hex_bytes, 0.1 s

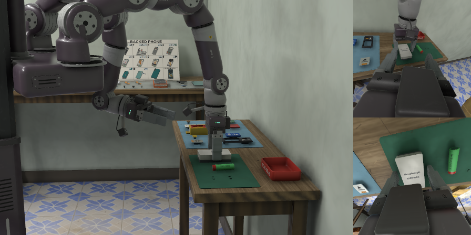R 122 442 1433, 0 100 0, 8 0 -100, 78. L -29 335 1449, 93 21 -30, -30 0 -95, 76. Base. Camera 467, 0 22 97, 100 0 0

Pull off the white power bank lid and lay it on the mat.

8048028047FF80C800988800800800800800800310800800800
